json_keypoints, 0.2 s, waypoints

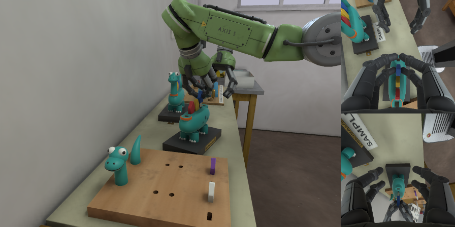R 507 -26 112, 4 38 -92, -99 11 0, 64, tips 18 -40 146, 18 40 147, -18 40 147, -18 -40 146. L 523 98 142, -6 -57 -82, -100 9 1, 1, tips 18 9 145, 18 -8 144, -18 -11 146, -18 13 146. Base. Camera 317 756 299, 41 -85 -33, -90 -44 1
{"right": {"points": [502.2, -71.5, 223.4, 548.6, -30.3, 112.4, 465.3, -21.4, 112.5], "thumb": [18.4, -39.9, 146.4], "index": [18.4, 39.9, 146.8], "middle": [-18.4, 39.9, 146.8], "ring": [-18.4, -39.7, 146.5]}, "left": {"points": [530.4, 166.8, 240.0, 512.7, 99.1, 142.0, 533.5, 97.2, 141.7], "thumb": [18.3, 9.0, 145.3], "index": [18.4, -7.9, 144.3], "middle": [-18.4, -10.6, 146.1], "ring": [-18.4, 12.5, 145.9]}, "base": [0.0, 0.0, 0.000]}

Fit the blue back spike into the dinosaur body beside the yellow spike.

{"right": {"points": [502.3, -71.5, 223.3, 548.5, -30.2, 112.4, 465.7, -21.5, 112.4], "thumb": [18.4, -40.1, 146.4], "index": [18.4, 39.8, 146.9], "middle": [-18.4, 39.8, 146.9], "ring": [-18.4, -40.0, 146.5]}, "left": {"points": [530.3, 167.0, 232.2, 512.9, 99.2, 134.2, 532.8, 97.6, 133.9], "thumb": [18.3, 5.0, 143.3], "index": [18.4, -1.9, 142.3], "middle": [-18.4, 0.3, 142.1], "ring": [-18.4, 1.6, 141.9]}}
